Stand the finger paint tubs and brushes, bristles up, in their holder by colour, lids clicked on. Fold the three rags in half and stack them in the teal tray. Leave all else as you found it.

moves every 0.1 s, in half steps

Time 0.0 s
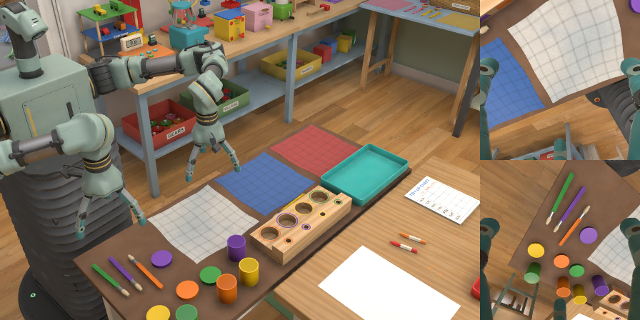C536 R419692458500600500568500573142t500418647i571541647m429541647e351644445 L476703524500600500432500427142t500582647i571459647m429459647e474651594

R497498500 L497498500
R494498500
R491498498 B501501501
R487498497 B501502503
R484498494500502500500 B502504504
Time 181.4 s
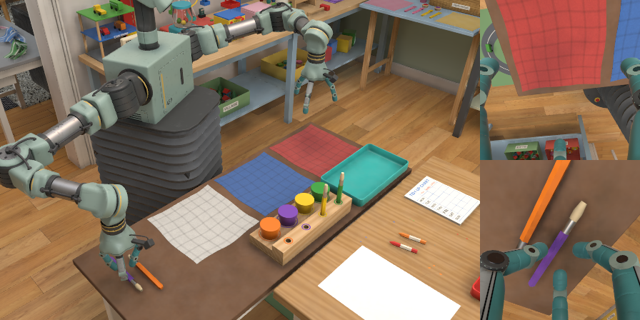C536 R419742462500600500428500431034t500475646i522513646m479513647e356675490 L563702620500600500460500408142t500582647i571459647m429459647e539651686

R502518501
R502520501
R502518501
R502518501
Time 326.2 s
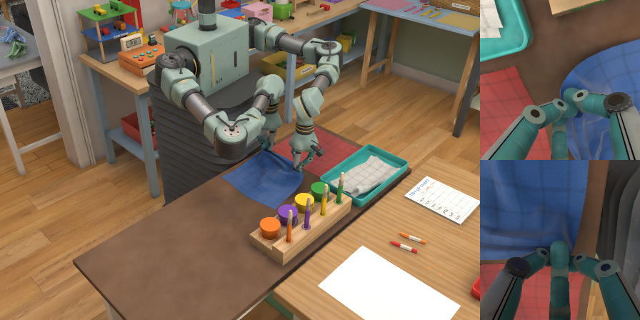C536 R523738599500600500477500597009t500495644i500509642m521487630e493691540 L550740569500600500449500414011t500513643i487507638m491494643e579668634

R498480496 L498472496
R500482497 L498474496
R500488497 L500482497
hold
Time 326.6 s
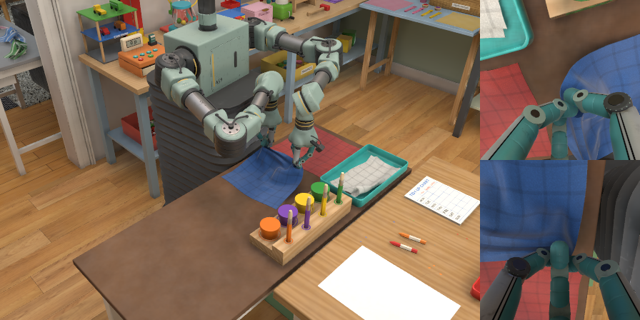C536 R523735599500600500477500597009t500495644i500509642m521487630e493689539 L549735568500600500449500414011t500513643i487508638m491494643e578666633

hold
hold
R503486500 L503486500
R503470500 L502468501
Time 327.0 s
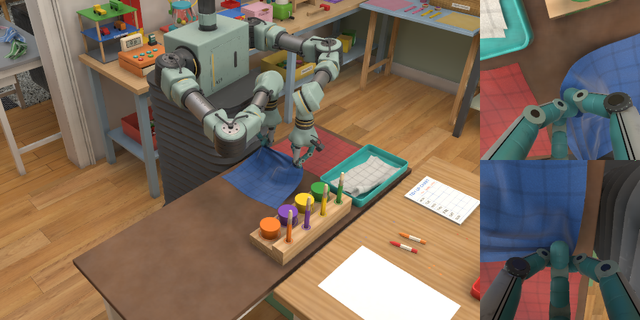C536 R523735598500600500477500597009t500496644i500509642m521487630e493689539 L549735568500600500449500414011t500513643i487507638m491494643e578666633

R503452500 L500450500
R501444498 L500444500
R500438500 L501440498
R501436498 L500436497
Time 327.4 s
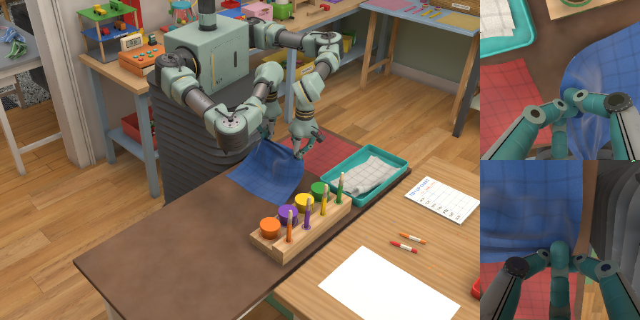C536 R522725598500600500477500597009t500496644i500509642m521487630e494682538 L549725568500600500449500414011t500513643i487508637m491494643e578660634

R501434498 L500434497
R500432497 L500432497
R500430497 L501430498
R501428498 L501428498
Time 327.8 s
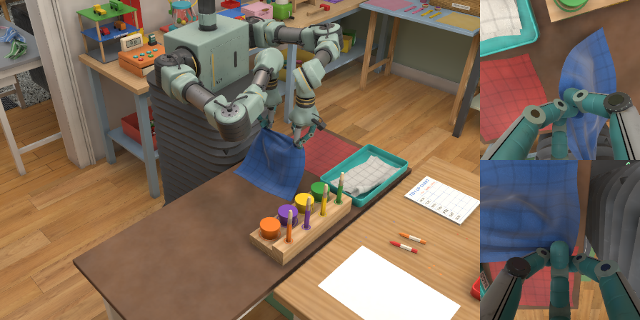C536 R522714598500600500477500597009t500495644i500509642m521487630e496674538 L549714567500600500449500414011t500513643i487508637m491494643e576651634

R501426498 L501426498
R501424498 L501424498
R504428495500496503500 L506428500500496500500
R507436495499492502500 L513436503500492500500
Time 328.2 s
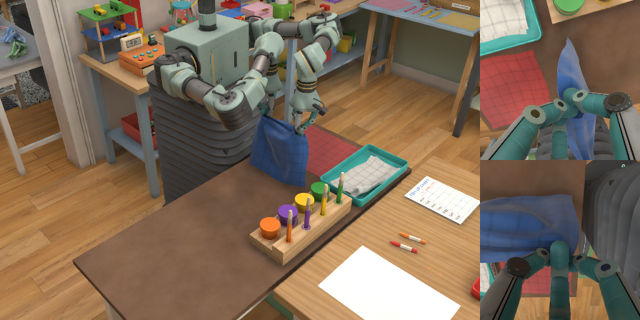C536 R522702597500600500477500597009t500495644i500509642m521487630e496664539 L549702567500600499449500414011t500513643i487508637m491494643e574643635

R515452492499484502500 L527452508499484502500
R519466490499478502500 L540466511500478503500
R526476485499472502500 L552478516499472502500
R527482484499470502500 L556484517499470502500
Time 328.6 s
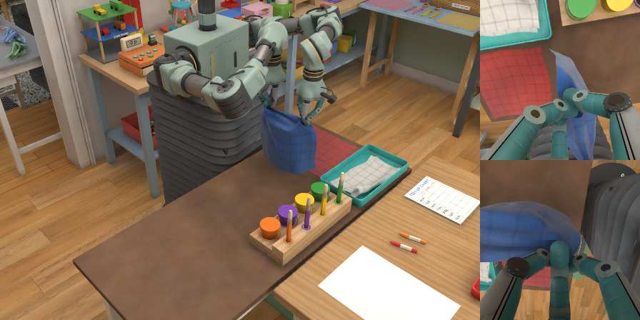C536 R524694596500600499468501595009t500495644i500509642m521487630e495656539 L553694568500600499457499410011t500513643i487508637m491494643e575639638

R530484484499468502500 L558486522499468502500
R532486485499468502500 L558486522499466502500
R533484484499466502500e485484493 L558486524499466502500
R534484482499466502500e485484493 L557486523499466502500i493504493
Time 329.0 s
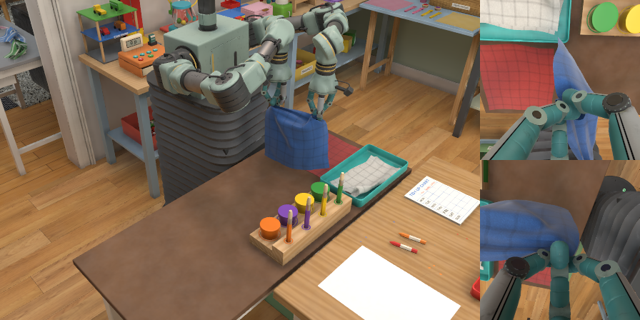C536 R529690593499600498449501586009t500496644i500509642m521487630e494651539 L563691572499600498478498402010t500512643i484509635m493495642e579638643

R536486481499466502500e484478494 L558486524499466502500
R536488481497466500500e483472496 L557486523500466500500
R537490479497466500500i486483487e484474497 L556490525498466499500
R537492479497466500500e487482497 L553492525498466499500
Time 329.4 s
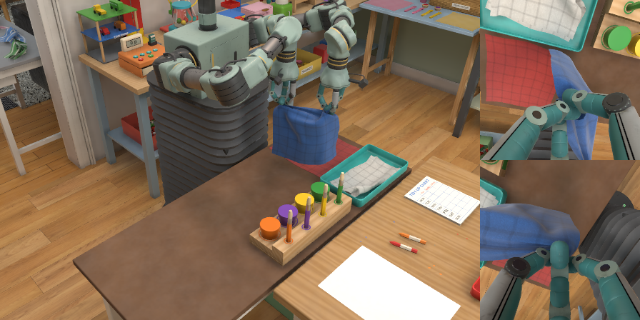C536 R534688589499600497432502573009t500495644i499509642m521487630e494647540 L572688576499600497498497400010t500512643i484509635m493495642e583637648

R540496479499466502500 L553498525497466500500
R541498480500466500500 L551500526499466502500
R542500479498466499500 L551502526499466502500
R542500479498466499500 L549502526499466502500
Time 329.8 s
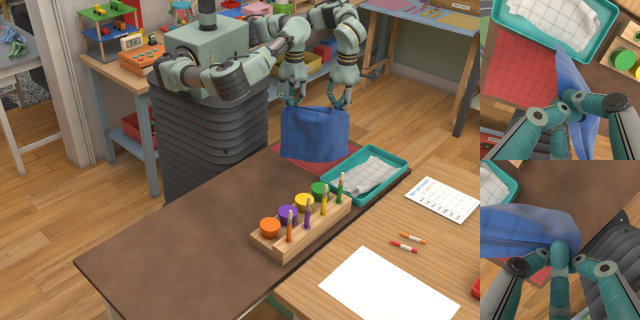C536 R541687586499600496419502558010t500495644i499509641m521487630e494644542 L581687581500600496518496402008t500510642i481510632m499496639e586637654

R544500477497466500500 L547502525497466500500i498502497m508508493
R545502478497468500500 L544502525497466500500i501499501m504507496
R547502477497468500500 L544502525498466499500t500494497m504507496e511508518
R548500478498466499500 L543502527500466500500t500501506i522487518m487498510
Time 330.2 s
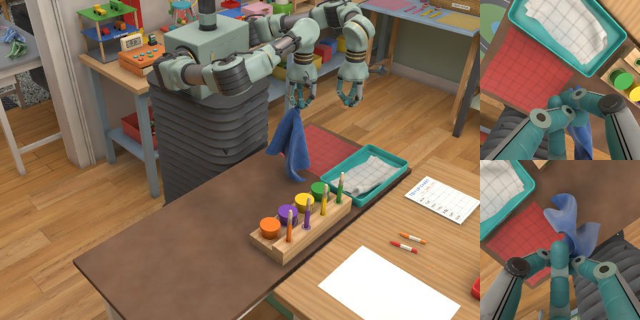C536 R547687582500600495410502543010t500496644i497509641m521487630e496642544 L587687584500600494536495407009t500507641i478513628m505497636e589638659

R547500480498468499500 L540502524500468500500t500497506i525485518m487498511
R533500486498478499500 L530502518t500517509m489499509
R519502493 L516502509500490500500t500552504m498503503
Lt500552498m503505500
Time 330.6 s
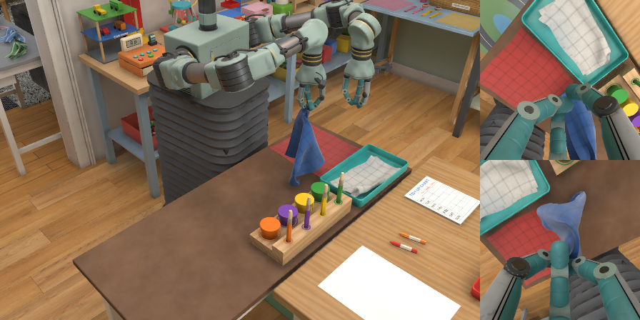C536 R554687579501600494404503527010t500496644i497510641m521487630e498640546 L593687588501600494551494414013t500527652i497504642m492492648e591640662

Lt500547495
L503502500t500523495
Lt500508498
Lt500495499
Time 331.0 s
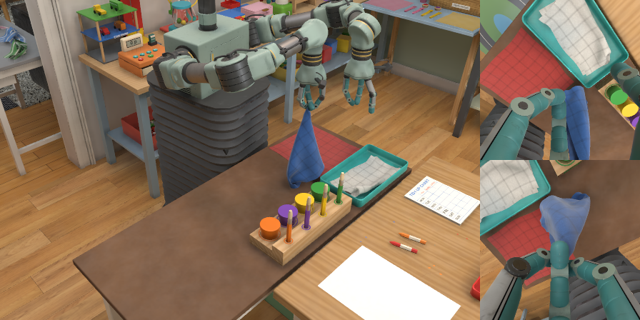C536 R554687579502600494404503527010t500496644i495509640m521487630e498640546 L593687588502600495551495414040t500571647i504501646m493495649e591640662

Rt500515491 Lt500489500
Lt500487500
Ri497486494 Lt500489500
Ri502490500 Lt500491500
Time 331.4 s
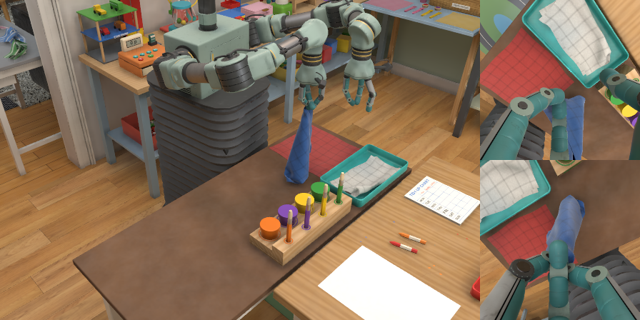C536 R554687579502600494404503527013t500502641i485502631m522486628e498640546 L593687588502600495551495414031t500557647i505500646m493495648e591640662

Rt500508495m499502502 Lt500494500
Lt500495500
Lt500495500
Rt500509494i503491499 Lt500495500
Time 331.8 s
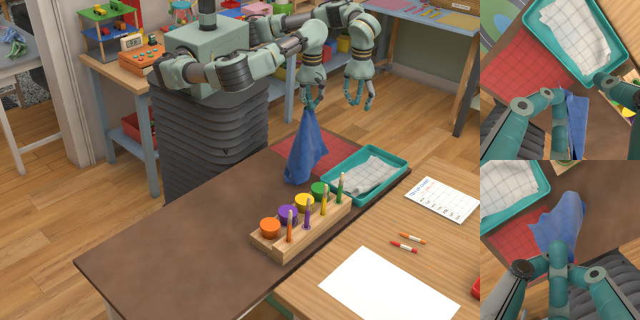C536 R554687579502600494404503527013t500502641i484501633m522486628e498640546 L593687588502600495551495414026t500550647i505500646m493495648e591640662

Lt500495500
Lt500495500
Lt500495500
Lt500495500
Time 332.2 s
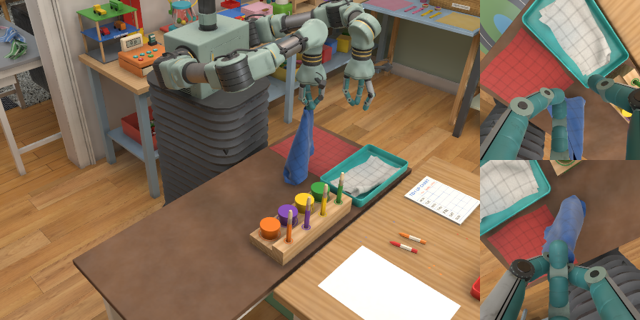C536 R554687579502600494404503527013t500503641i485502632m522486628e498640546 L593687588502600495551495414022t500544647i505500646m493495648e591640662

Lt500495500
Lt500495500
Lt500495500
Lt500495500
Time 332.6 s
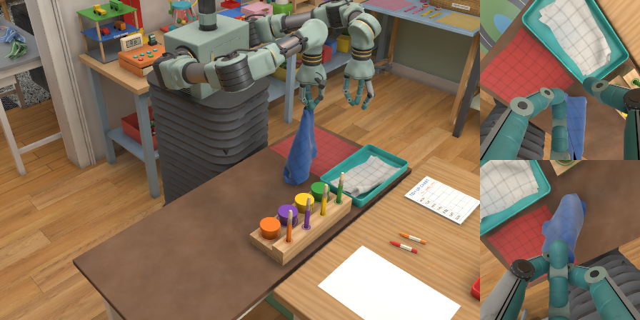C536 R554687579502600494404503527014t500503641i484501632m522486628e498640546 L593687588502600495551495414018t500538647i505500646m493495648e591640662

Lt500495500
Lt500495500
Lt500495500
Lt500495500
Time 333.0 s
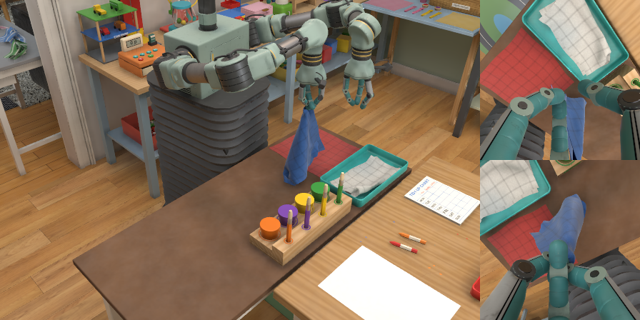C536 R554687579502600494404503527014t500503641i484501632m522486628e498640546 L593687588502600495551495414014t500531647i505500646m493495648e591640662

Lt500495500
Lt500494500
Lt500494500
Lt500494500
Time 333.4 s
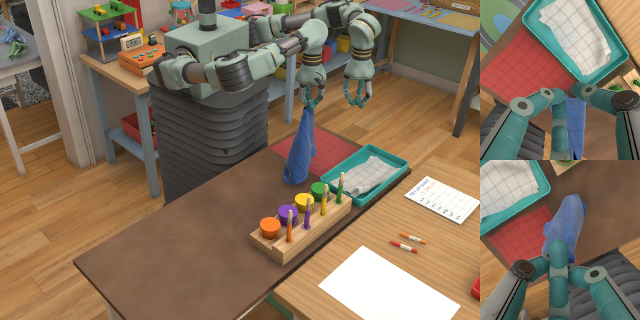C536 R554687579502600494404503527014t500503641i484502632m522486628e498640546 L593687588502600495551495414010t500525647i505500646m493495648e591640662

Lt500494500
Lt500494500
Lt500494500
Lt500494500
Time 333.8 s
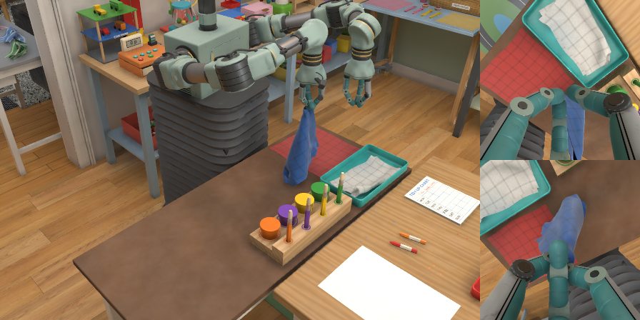C536 R554687579502600494404503527014t500503641i484502632m522486628e498640546 L593687588502600495551495414005t500518647i505500646m493495648e591640662

Lt500494500
Lt500494500
Lt500494500
Lt500494499
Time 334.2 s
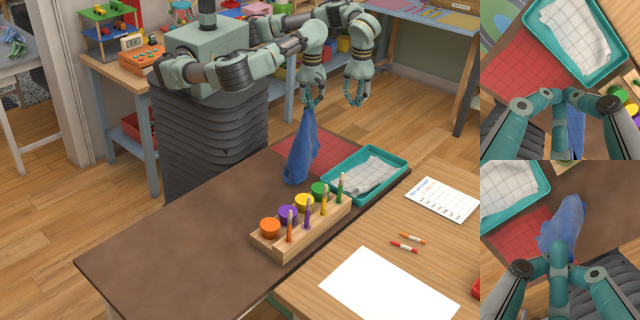C536 R554687579502600494404503527014t500503641i484501632m522486628e498640546 L593687588502600495551495414001t500512647i505499647m493495648e591640662

Lt500493499i498499499m503503498
Lt500495497i494503496m508505495
Lt500495497i494504496
hold
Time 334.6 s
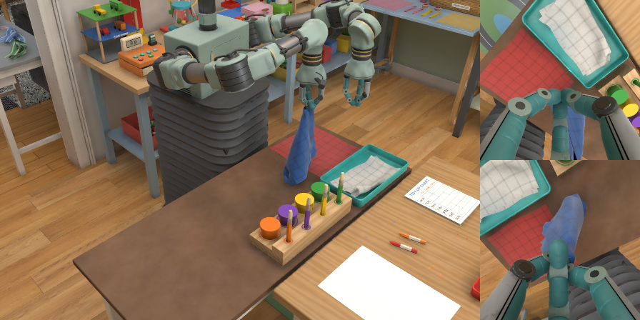C536 R554687579502600494404503527014t500503641i484501632m522486628e498640546 L593687588502600495551495414000t500509647i506497647m493497648e591640662

Lm507504496
hold
hold
Lt500496498
